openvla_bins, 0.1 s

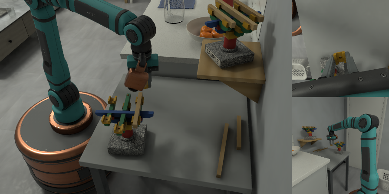R -5 -49 1064, 6 77 64, 100 -6 -2, 27. Base. Camera 805, -7 -77 -64

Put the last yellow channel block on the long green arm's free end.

117 129 118 129 133 132 0 128 128 128
